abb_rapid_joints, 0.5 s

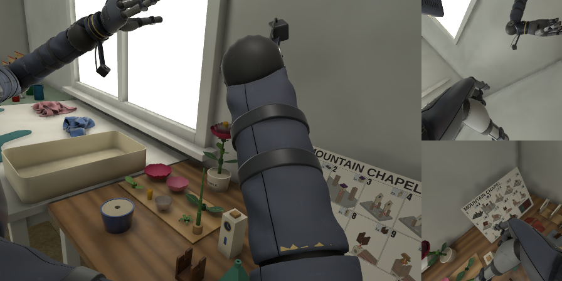R joints 71 44 -43 118 -119 91 -63, 553 -123 332, 25 74 -63, 78 -54 -32, 72, tips 15 -12 123, 15 106 124, 6 44 74, -10 40 67, -22 39 60. L joints 42 79 -12 133 -21 3 43, 451 195 557, 91 -27 30, 37 87 -33, 72, tips 15 12 123, 15 -106 124, 6 -44 74, -10 -40 66, -22 -39 60. Torso joints 622. Camera 200 -467 503, 52 78 -35, 85 -52 11
T_ROB_R: MoveAbsJ [70.7,43.7,-42.6,118.2,-119.2,91.3,-62.6], vmax, fine, tool0;
T_ROB_R: g_MoveTo 72.1;
T_ROB_R: Set_thumb [15.1,-12.3,123.0];
T_ROB_R: Set_index [15.3,105.5,123.8];
T_ROB_R: Set_middle [6.4,44.0,74.5];
T_ROB_R: Set_ring [-9.8,39.8,66.5];
T_ROB_R: Set_little [-21.6,38.6,60.4];
T_ROB_L: MoveAbsJ [42.3,78.8,-11.6,133.3,-20.5,3.1,43.5], vmax, fine, tool0;
T_ROB_L: g_MoveTo 72.0;
T_ROB_L: Set_thumb [15.1,12.3,123.0];
T_ROB_L: Set_index [15.2,-105.6,123.7];
T_ROB_L: Set_middle [6.4,-43.9,74.4];
T_ROB_L: Set_ring [-9.6,-40.1,66.3];
T_ROB_L: Set_little [-21.6,-38.8,59.9];
Set_torso [622.4];

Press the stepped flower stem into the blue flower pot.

T_ROB_R: MoveAbsJ [70.6,43.7,-42.6,118.2,-119.2,91.2,-62.6], vmax, fine, tool0;
T_ROB_R: g_MoveTo 72.0;
T_ROB_R: Set_thumb [14.9,-12.0,123.1];
T_ROB_R: Set_index [15.4,105.7,124.1];
T_ROB_R: Set_middle [6.5,44.0,74.3];
T_ROB_R: Set_ring [-9.5,39.7,66.7];
T_ROB_R: Set_little [-20.8,38.5,60.9];
T_ROB_L: MoveAbsJ [56.0,67.3,-26.6,130.2,16.0,-31.4,59.8], vmax, fine, tool0;
T_ROB_L: Set_thumb [15.0,12.0,123.1];
T_ROB_L: Set_index [15.4,-105.7,124.1];
T_ROB_L: Set_middle [6.5,-43.9,74.3];
T_ROB_L: Set_ring [-9.6,-40.1,66.8];
T_ROB_L: Set_little [-21.2,-38.9,60.1];
